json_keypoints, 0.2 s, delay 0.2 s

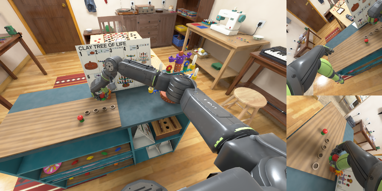R 582 60 80, 15 -5 -99, 10 99 -4, 15, tips 16 32 125, 24 62 125, 6 61 126, -9 41 57, -22 41 51. L 377 399 265, 1 0 -100, -100 0 -1, 96, tips 15 12 123, 21 -106 124, 4 -106 125, -13 -107 122, -28 -104 102. Base. Camera 100 -22 532, 67 -21 -71, -30 -95 0
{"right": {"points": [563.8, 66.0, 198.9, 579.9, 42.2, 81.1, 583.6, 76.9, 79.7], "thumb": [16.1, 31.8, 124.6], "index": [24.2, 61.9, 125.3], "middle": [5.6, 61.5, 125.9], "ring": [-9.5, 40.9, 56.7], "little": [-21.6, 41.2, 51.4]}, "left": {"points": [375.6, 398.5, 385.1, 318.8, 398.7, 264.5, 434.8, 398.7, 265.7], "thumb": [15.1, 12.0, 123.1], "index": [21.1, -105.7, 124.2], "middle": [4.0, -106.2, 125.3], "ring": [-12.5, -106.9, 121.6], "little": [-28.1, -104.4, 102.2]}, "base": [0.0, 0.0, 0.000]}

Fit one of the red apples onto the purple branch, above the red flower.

{"right": {"points": [577.5, 8.4, 270.1, 552.2, -12.2, 154.1, 557.7, 6.8, 151.3], "thumb": [16.9, 48.7, 119.6], "index": [22.1, 53.8, 122.2], "middle": [5.6, 52.4, 121.9], "ring": [-10.5, 42.9, 55.7], "little": [-21.3, 41.3, 51.0]}, "left": {"points": [375.6, 398.4, 384.8, 318.8, 398.8, 264.2, 434.8, 398.7, 265.4]}, "base": [0.0, 0.2, 0.000]}
